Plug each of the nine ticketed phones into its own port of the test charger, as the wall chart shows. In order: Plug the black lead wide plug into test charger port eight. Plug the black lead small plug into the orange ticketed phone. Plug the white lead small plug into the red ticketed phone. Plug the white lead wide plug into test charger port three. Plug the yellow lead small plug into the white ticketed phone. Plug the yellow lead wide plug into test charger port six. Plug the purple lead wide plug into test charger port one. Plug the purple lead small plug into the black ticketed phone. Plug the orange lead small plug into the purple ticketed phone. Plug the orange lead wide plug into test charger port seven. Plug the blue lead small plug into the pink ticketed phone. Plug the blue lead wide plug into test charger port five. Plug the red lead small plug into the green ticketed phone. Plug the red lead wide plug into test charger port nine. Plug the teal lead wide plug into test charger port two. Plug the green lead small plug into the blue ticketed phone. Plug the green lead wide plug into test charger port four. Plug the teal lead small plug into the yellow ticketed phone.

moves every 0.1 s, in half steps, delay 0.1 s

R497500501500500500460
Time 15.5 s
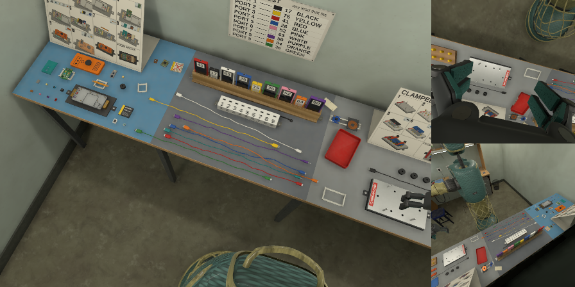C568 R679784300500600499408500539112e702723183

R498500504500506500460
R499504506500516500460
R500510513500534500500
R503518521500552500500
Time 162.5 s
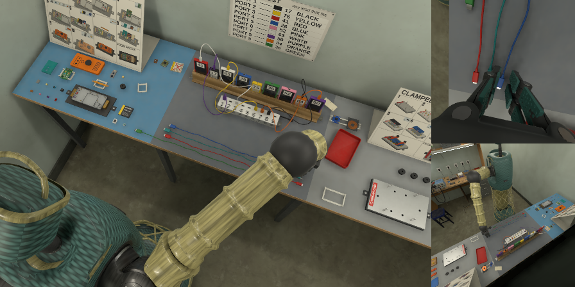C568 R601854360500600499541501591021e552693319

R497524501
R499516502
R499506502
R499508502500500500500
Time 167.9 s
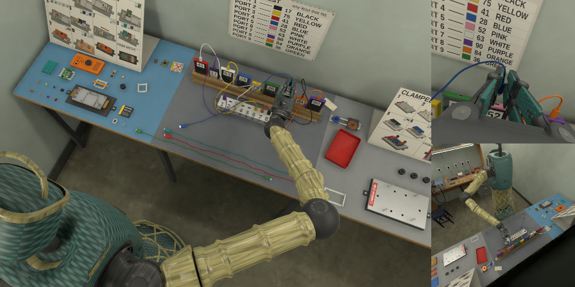C568 R587808441537500593593500463011e579743287

hold
R500508500
R503518499
R503522499
R502520501
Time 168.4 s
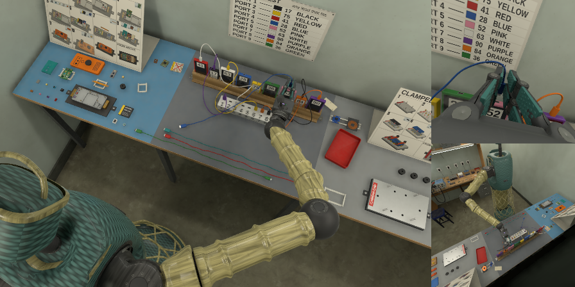C568 R588810440537500593593500463011e579744287

R499514502
R497510501
R498508499
R500508500
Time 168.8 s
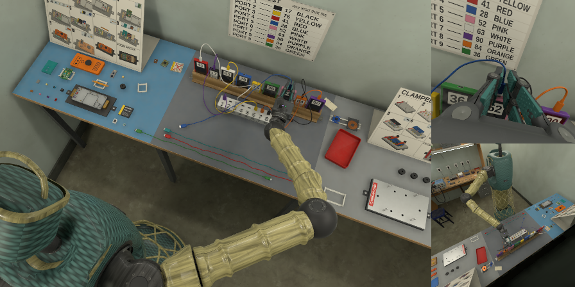C568 R588814441537500593593500463011e578747288

R500512500
R498516499497500501500
R498520499
R497522501
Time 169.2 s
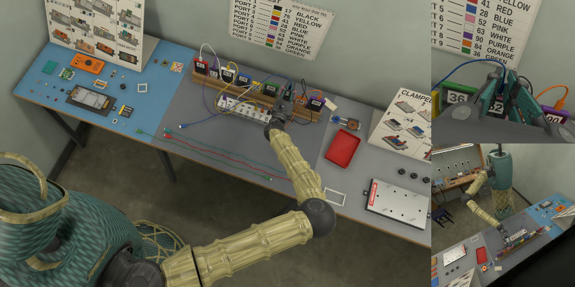C568 R588815441537500593593500463011e578748289

R498520499495500502500
hold
R498508499497500501500
R497502501500500500500
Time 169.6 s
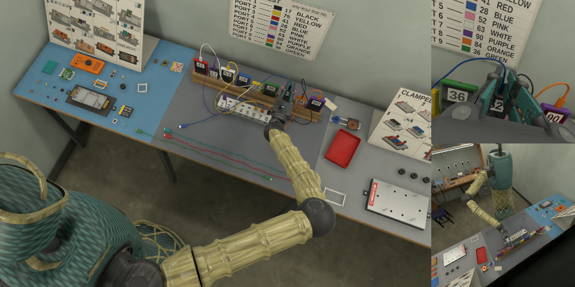C568 R588816441537500593593500463011e578748289

hold
hold
hold
R498502499500498500511
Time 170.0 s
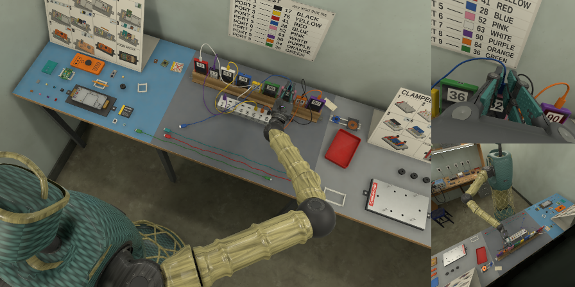C568 R588816441538500593593500462011e578748289

hold
hold
R499496502
R499496497
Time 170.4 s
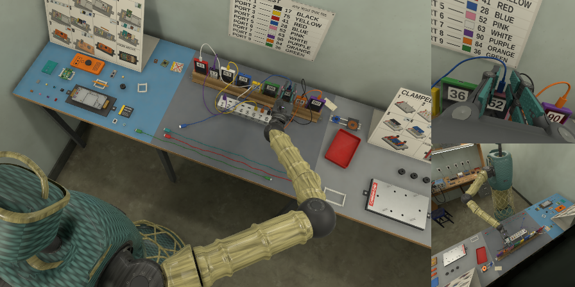C568 R588816441537500593593500463023e578748289

R496496491
R491496478
R485492463499500502500
R474488445495500506500
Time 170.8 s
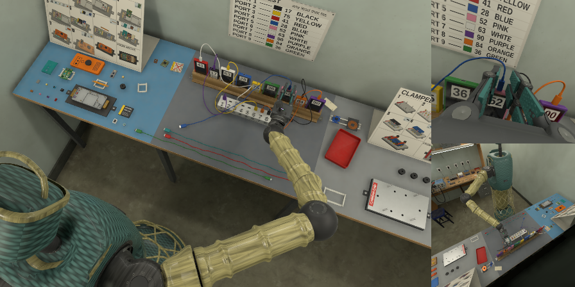C568 R587815437537500593593500463023e579748287

R461486429489500513500
R452486418485502521500
R445490408478504531500
R438494409473504536500
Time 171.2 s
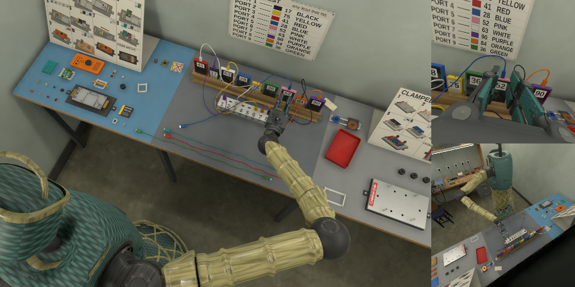C568 R578813420537514592592509461023e583741273

R429496422471504535500
R417504447471506535500
R402512480471510535500
R392516506472512533500e480440577
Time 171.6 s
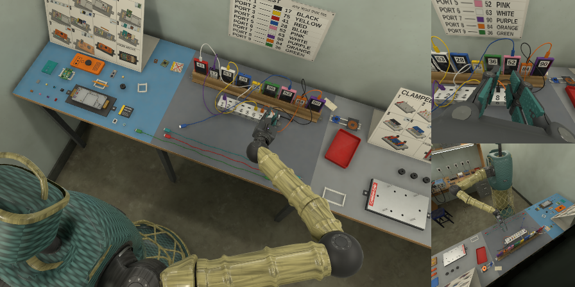C568 R565813406534538586587522455023e585728262

R384520518471512532500
R381520523471512532500
R378518524471514530500
R377520526470516530539
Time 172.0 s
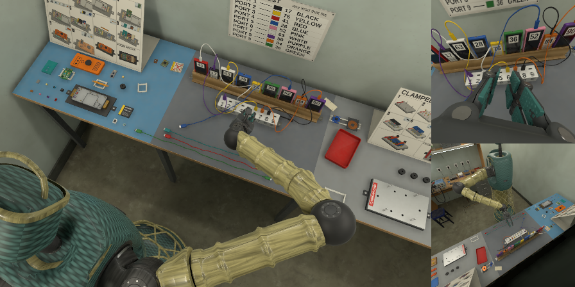C568 R537817408528565570574532440023e579717281

R377520528470516530500
R377518526469518527500
R378516524470518525500
R382518522470518525500
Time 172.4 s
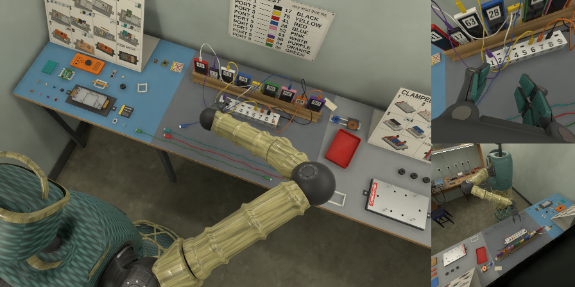C568 R510822414521584550558530424062e567711305

R382522522468520524500
R388530518469520522500
R398544512467522521500
R413556504468522520500
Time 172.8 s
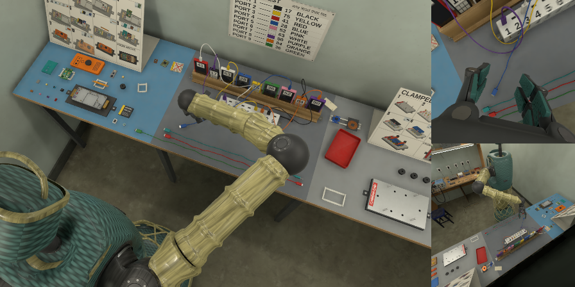C568 R485828418511596526540519411062e553712326

R429566498469520518500
R448560496472518515500
R467544495482512509500
R482524496491506504500
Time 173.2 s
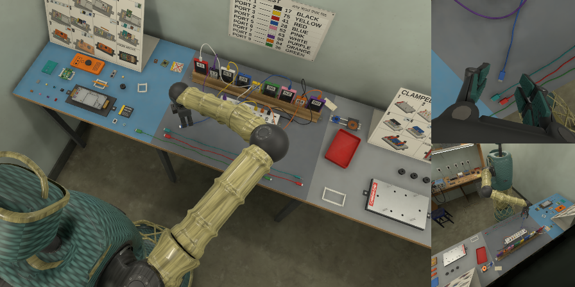C568 R472840417502600504526503403062e543725339

hold
hold
hold
R499500502
hold
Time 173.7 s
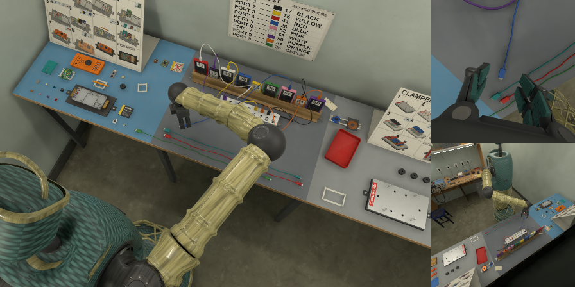C568 R470843417500600500523500403062e542728341

R500500500
hold
hold
R499500502
hold
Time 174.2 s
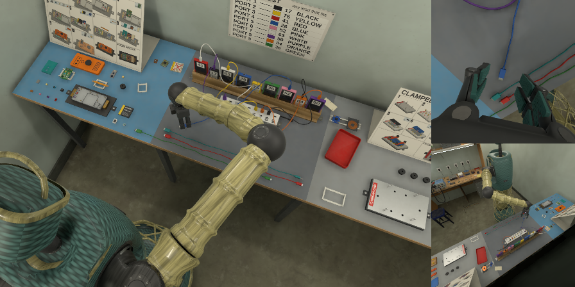C568 R470843417500600500523500403062e542728341

hold
R503508499500500500464
R504518500500498500500
R509530500500496500500
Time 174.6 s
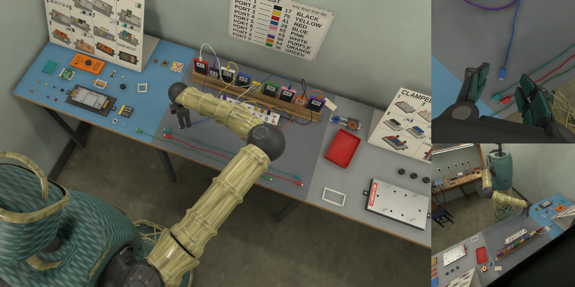C568 R470844417500600500523500403061e542728341

R508536502500496500500
R508540502500496500500
R506540501
R504536500502498501500
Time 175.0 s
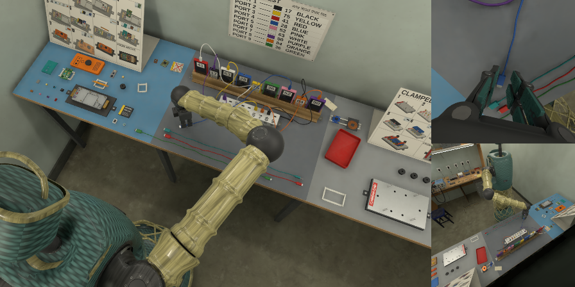C568 R472851418500600499526499404026e542733342

R502528501
R500520500500500500500
R498510499
R500504500
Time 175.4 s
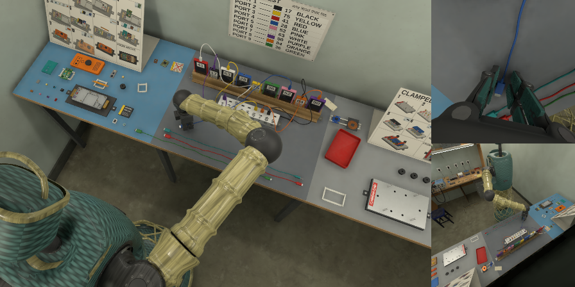C568 R473857418500600500527500404026e541737342

hold
hold
R500504500500500500474
hold
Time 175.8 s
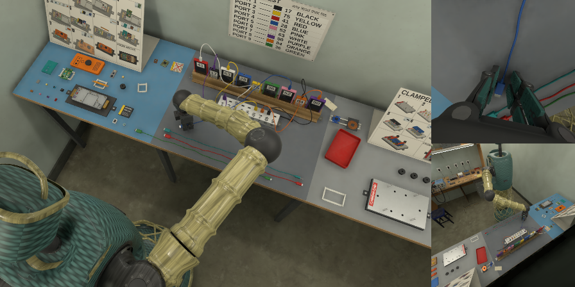C568 R473858418500600500527500404025e541737342

hold
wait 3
R500496500
R500484500503500499500
R505460498508496497500e513476488
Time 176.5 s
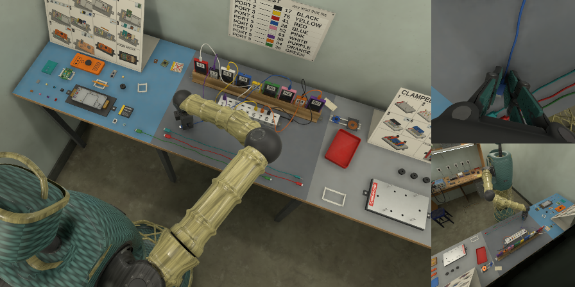C568 R473858417500600500527500404015e541737342

R513438496514490494500
R525420495523484489500
R535410493530480486500
R551416487532480480500
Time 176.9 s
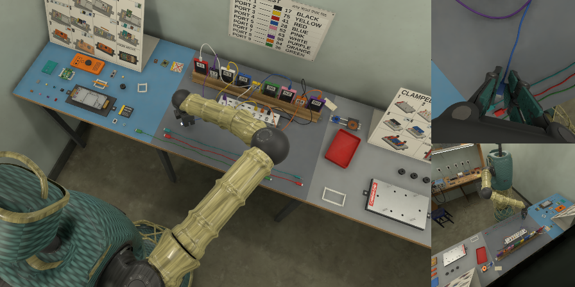C568 R476845417505599511534509407015e545727337

R567432482533480479500
R582454478531478478500
R596474474529480477500
R603484473529482477500
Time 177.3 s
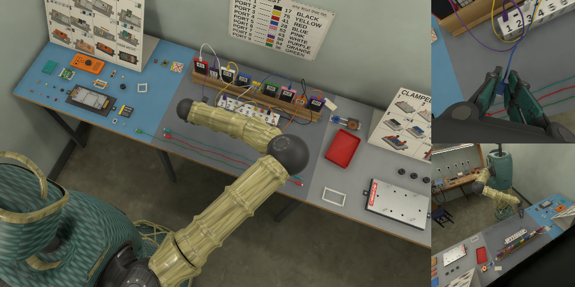C568 R490830414515591537552525418015e555712324

R606484472530482475500
R606486472530484475500
R606486470529484472500
R606486470529486470500
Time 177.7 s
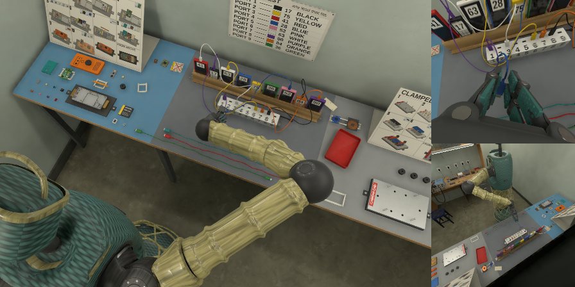C568 R510827408523579557566531431015e568712304

R602486475529486470500
R587492492529488470500
R567496513529488468500
R536506549530490466500
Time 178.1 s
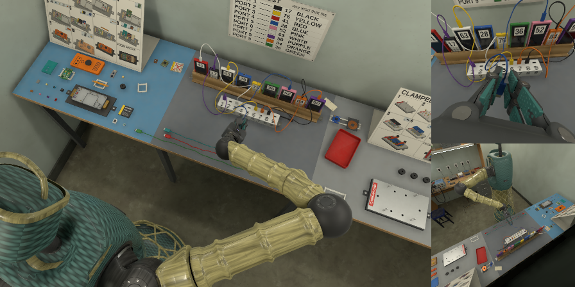C568 R533824403530559575579528446015e578720284

R513512578530492466500
R503518593529494463500
R504522591530494462500
R512528580529496465500
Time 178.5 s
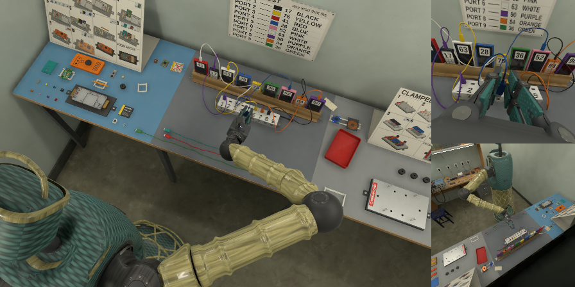C568 R540825418536529589590515459015e577733293

R522532564526498470500
R520536546518498478500
R511536528512498486500e477542538
R504526513505500494500
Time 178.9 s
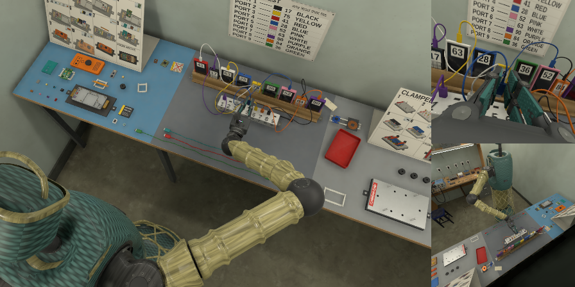C568 R544832431537504593593502463015e571747305

R503518504501502498500
hold
hold
hold
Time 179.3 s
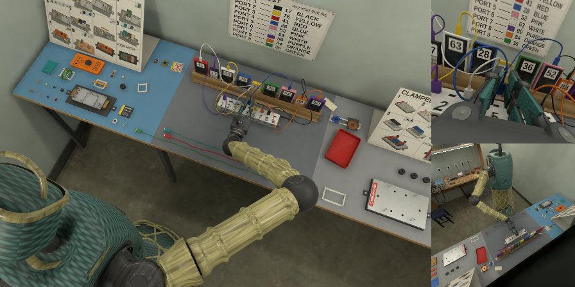C568 R545836433537500593593500463015e569751308

R500510500
R504520497
R502526496
R501524498
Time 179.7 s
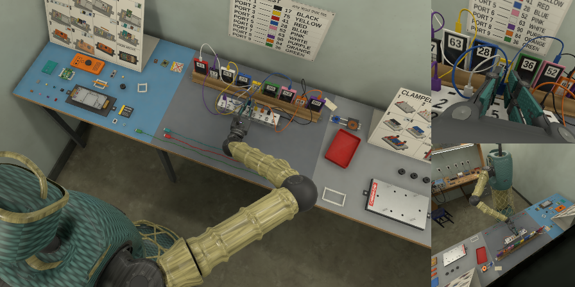C568 R545838433537500593593500463015e568752308

R500518500
R500514500
R498514499
R498518499497500501500
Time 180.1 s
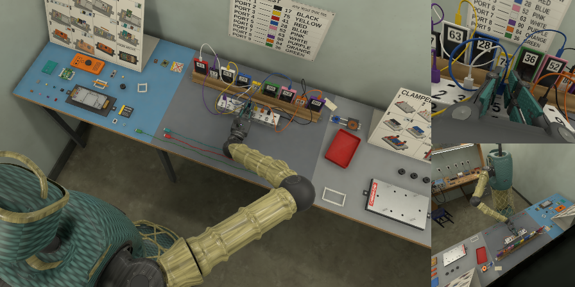C568 R546843433537500593593500463015e567755309

R498520499
R497522501
R497522501
R497512501
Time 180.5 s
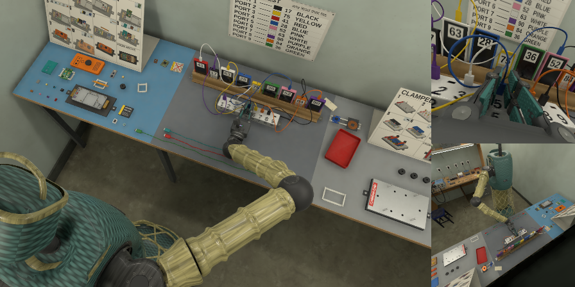C568 R546844433537500593593500463015e567757310

R497508501
R497502501499498502500
hold
hold
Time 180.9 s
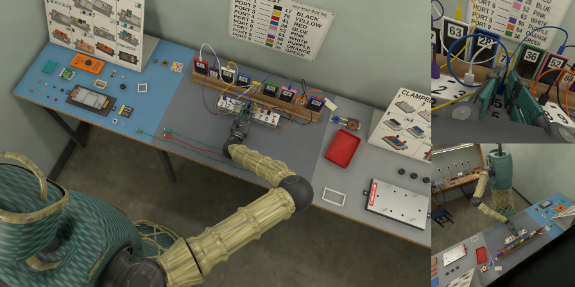C568 R546845433537500593593500463015e567757310

R497502501498500499510
R497502501498500499506
R497500501499500502500
hold
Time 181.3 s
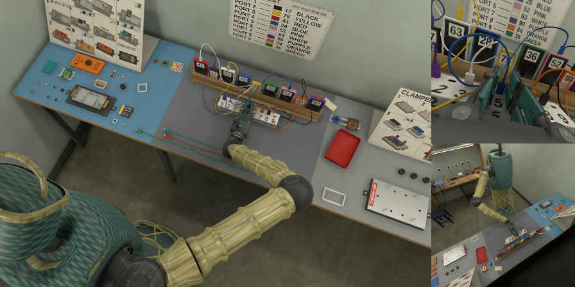C568 R545845433537500593593499463021e567757310

R501498498
hold
hold
R498500495
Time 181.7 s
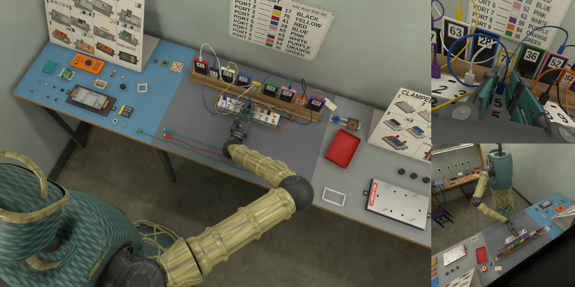C568 R545845433537500593593500463021e567757309

R494498486
R487492471498500499500
R483482458495500497500
R482470446486500493500
